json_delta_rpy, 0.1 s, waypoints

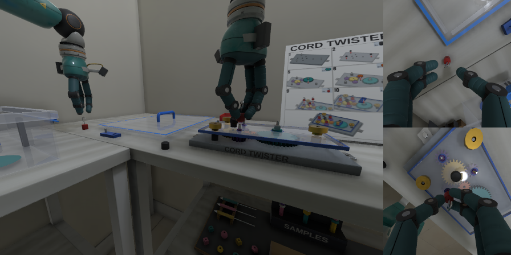R 449 86 74, 2 -2 -100, 81 -59 2, 5, tips 0 -12 145, 12 11 146, -12 10 146. L 390 555 67, 0 0 -100, -62 -78 0, 30, tips 0 24 146, 12 -23 147, -12 -23 147. Base. Head 28 12. Camera 168 44 98, 86 46 -21, 47 -88 0

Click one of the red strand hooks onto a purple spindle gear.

{"right": {"position": {"x": -0.8, "y": 0.0, "z": -2.8}, "rotation": {"roll": -0.8, "pitch": -0.5, "yaw": 0.0}, "grip": 0.00, "thumb": {"thumb_x": 0.0, "thumb_y": 7.8, "thumb_z": -3.0}, "index": {"index_x": 0.0, "index_y": -5.9, "index_z": -2.1}, "middle": {"middle_x": 0.0, "middle_y": -6.8, "middle_z": -2.8}}, "left": {"position": {"x": 0.2, "y": -0.7, "z": 0.1}, "rotation": {"roll": 0.1, "pitch": 0.0, "yaw": -0.2}, "thumb": {"thumb_x": 0.0, "thumb_y": 0.0, "thumb_z": 0.1}, "index": {"index_x": 0.0, "index_y": -0.6, "index_z": 0.0}, "middle": {"middle_x": 0.0, "middle_y": 0.1, "middle_z": 0.1}}, "base": {"forward": 0.2, "left": -0.5, "turn_left": 0.0}, "head": {"pan": -0.4, "tilt": 0.0}}
